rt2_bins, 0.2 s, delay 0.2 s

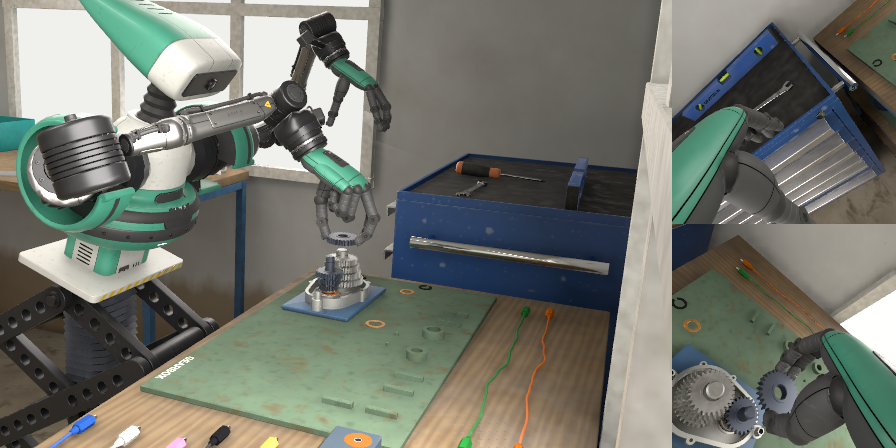R 535 -98 137, 0 0 -100, 100 6 0, 41, tips 15 19 124, 23 75 125, 6 75 125, -10 42 56, -22 42 51. L 380 330 266, 0 0 -100, -100 0 0, 96, tips 15 12 123, 21 -106 124, 4 -106 125, -13 -107 122, -28 -104 102. Base. Camera 963 -1169 422, -37 90 -23, 92 39 5

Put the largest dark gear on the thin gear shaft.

0 122 130 116 128 128 128 183 128 128 128 128 128 128 128 128 128 128 128 128 128 128 128 128 128 128 128 128 128 0 128 128 128 128 128 128 128 128 128 128 128 128 128 128 128 128 128 128
